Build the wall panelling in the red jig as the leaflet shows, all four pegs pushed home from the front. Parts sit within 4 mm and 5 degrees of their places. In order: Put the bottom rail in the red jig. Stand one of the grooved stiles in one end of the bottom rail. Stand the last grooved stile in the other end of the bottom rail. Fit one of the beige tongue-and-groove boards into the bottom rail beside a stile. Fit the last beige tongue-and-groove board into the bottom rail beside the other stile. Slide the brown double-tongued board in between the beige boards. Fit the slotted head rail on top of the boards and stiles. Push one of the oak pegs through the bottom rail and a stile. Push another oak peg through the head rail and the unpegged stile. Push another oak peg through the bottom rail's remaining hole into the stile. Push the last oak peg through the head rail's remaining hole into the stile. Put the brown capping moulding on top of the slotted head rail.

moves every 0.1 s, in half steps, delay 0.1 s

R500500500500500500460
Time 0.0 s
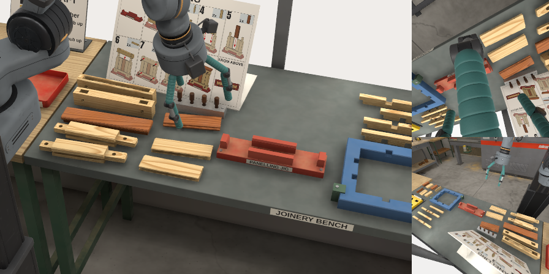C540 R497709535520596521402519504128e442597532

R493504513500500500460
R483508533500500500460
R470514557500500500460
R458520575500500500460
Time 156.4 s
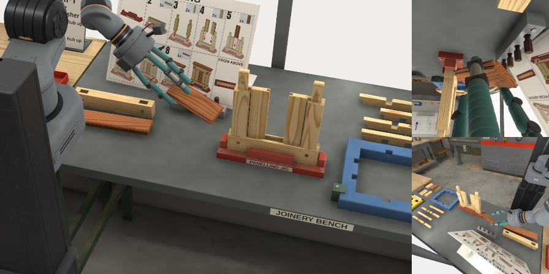C540 R487746599572567481472553580068e434637610

R505486495534542493500
R503486495532542492500
R505488497532540492500
R505490497532540492500
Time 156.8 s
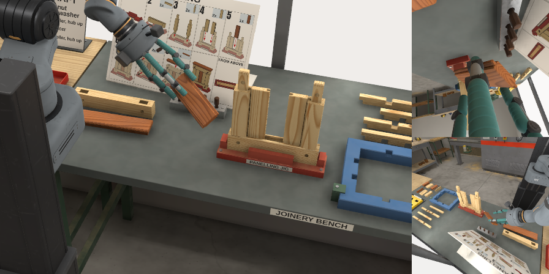C540 R488743598569569476502531595068e434634607

R503490495533542490500
R503490495531542490500
R505492495531542490500
R505494495531542490500
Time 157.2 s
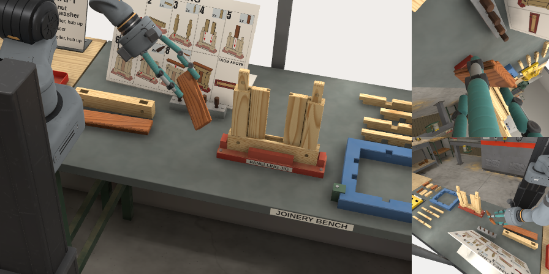C540 R489741597566570472531509595068e435632605

R505492495531542488500
R503492495529542488500
R503494496529542488500
R503494496529542488500
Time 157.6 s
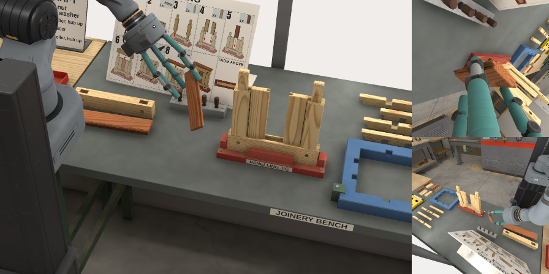C540 R490740596562571468559484579068e436631604

R503494495529542488500
R503496495529542486500
R505498495528542485500
R505498497528542485500
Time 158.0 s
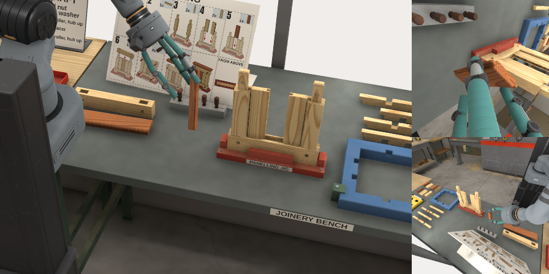C540 R491739595558573464579460546068e438630602

R503498495528544485500
R503498495526544485500
R503500496526542485500
R505504497526542485500
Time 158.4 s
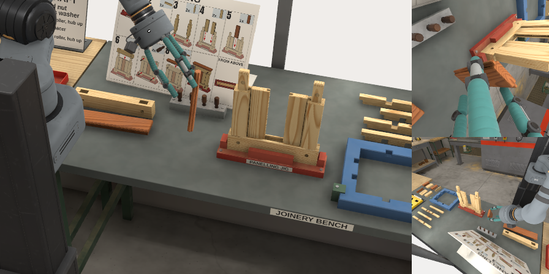C540 R491739594554574460583444508068e439631601

R505506497526542485500
R503506496526544483500
R503508496524544482500
R503512496524542484500
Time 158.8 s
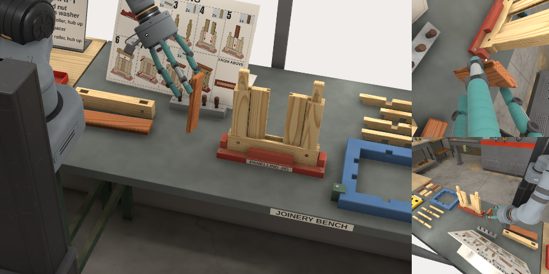C540 R492740594550576458573437474068e441632601

R503516496522540484500
R500516498517530487500
R500512500510520492500
R500506502
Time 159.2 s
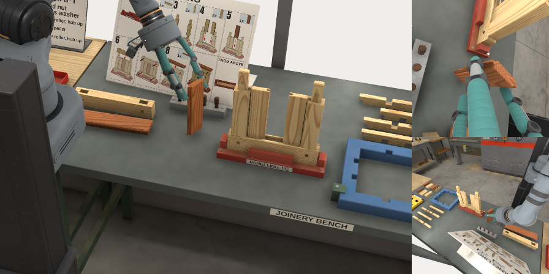C540 R492743593546577456556436447068e442635601

R500502500502502498500
hold
hold
hold
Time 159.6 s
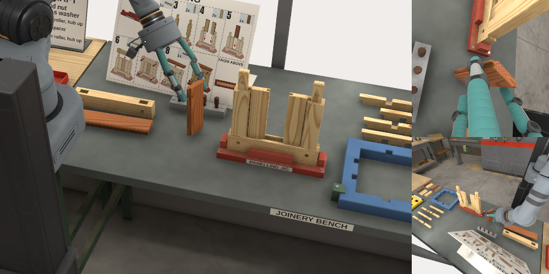C540 R492744593546577456554436445068e443636601

hold
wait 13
R500506500500500502500
R500512500
R500514500
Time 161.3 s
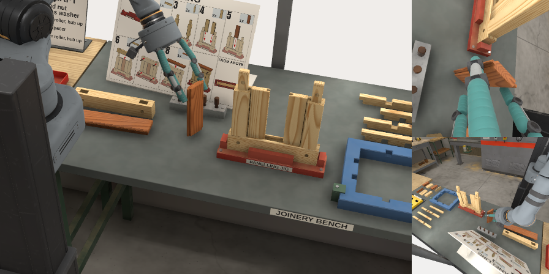C540 R492745593545577456555437445068e443637601

R500510502
R500506502
R500502500500500502525
hold
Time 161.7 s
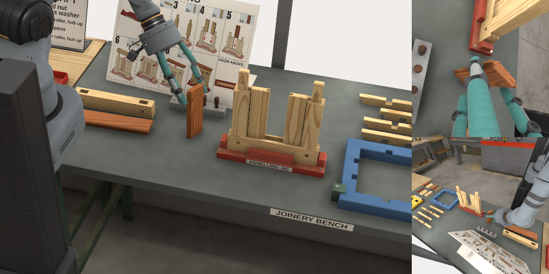C540 R492747593545577456555437445068e444638602

hold
hold
hold
hold
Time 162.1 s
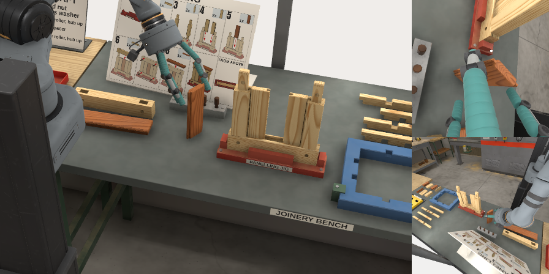C540 R492747593545578456555437445093e444638602

R502498500502500500500
R505492497509500508500
R506484493517500516500
R508482489520500520500
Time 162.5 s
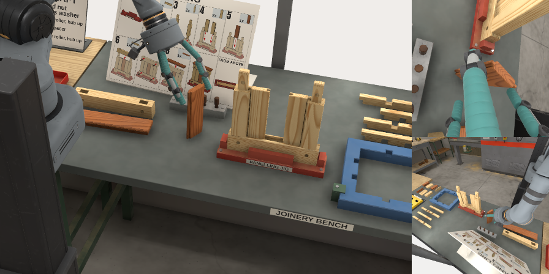C540 R493746593542581459558442443093e445635600

R510484490520500520500
R510486492518500520500
R508486491518500522500
R508488491520500522500
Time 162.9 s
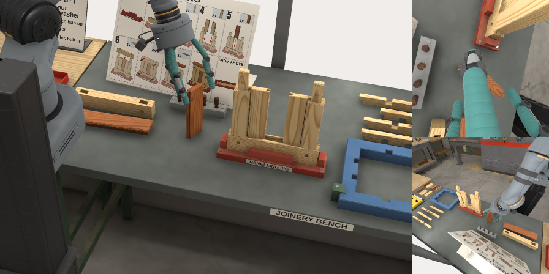C540 R495742591526593474566463435093e454623587

R510488492520500520500
R510488492520500520500
R508490491520500520462
R506492493520500520500
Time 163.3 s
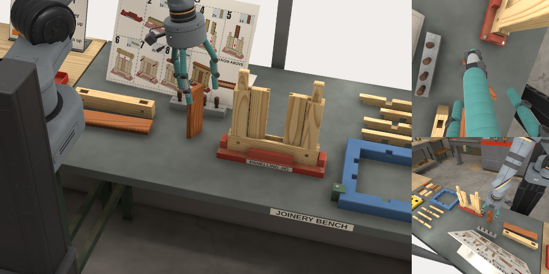C540 R497739589514598487570481431093e460618580

R503494495518500520460
R502498498515500517460
R502502502510500510463
hold
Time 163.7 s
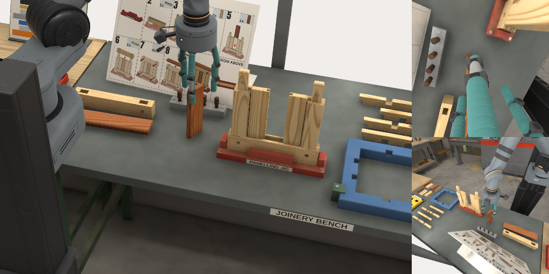C540 R498738588501600499571499430064e470615571

hold
hold
R500500500500500500460
R500500500500500500460
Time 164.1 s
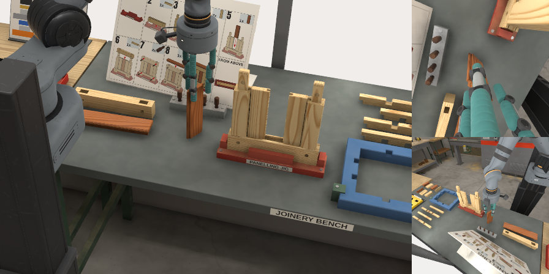C540 R497738588500600499571499430041e470615571

R500500500500500500460
hold
hold
hold
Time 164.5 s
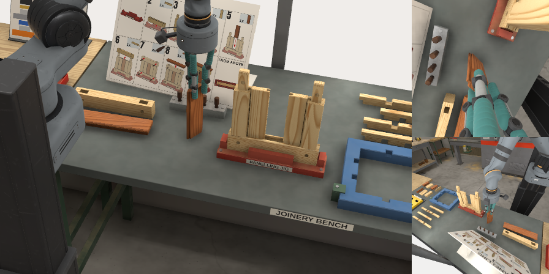C540 R497738588500600500571499430023e470615571

hold
hold
R500498500
R500488500
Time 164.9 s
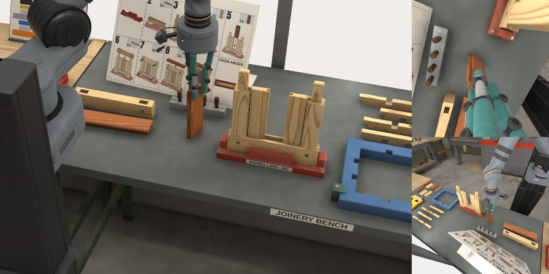C540 R497738588500600500571499430022e470615571

R498478500
R498472498500500502500
R500472500
R500484500
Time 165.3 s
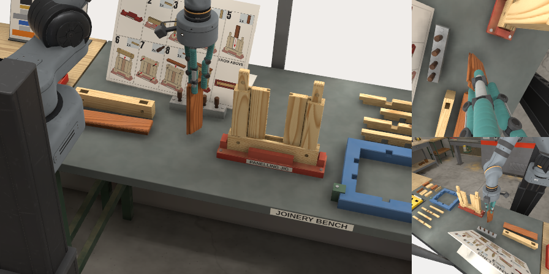C540 R497734588500600499571500430022e469612570

hold
R500500500
hold
R501498496
R496494479500504500500
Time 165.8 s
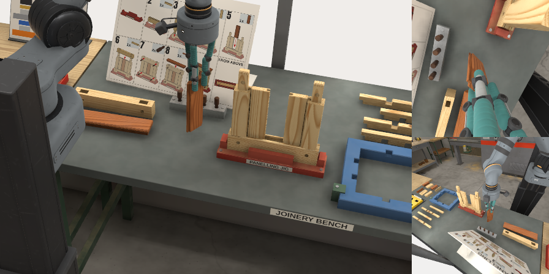C540 R497732588500600499571500430022e468611569

R495486456500510500500
R500472433500516500500
R507458418500520500500
R519448416500524500500
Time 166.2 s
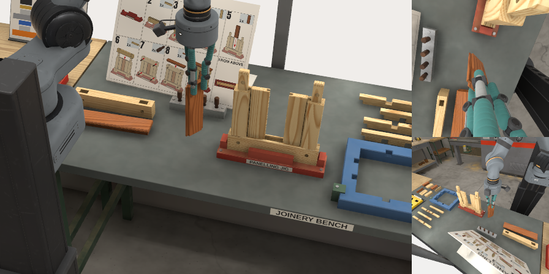C540 R497728577500600500565500424022e466607563

R532444423498528502500
R543438431498532502500
R551436439498532500500
R556434446500534500500
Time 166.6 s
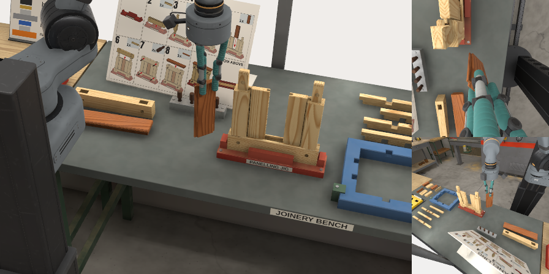C540 R505715561500600500546500411022e464601550

R561432453500534500500
R567432461500534500500
R572434470500536500500
R573436480500538498500
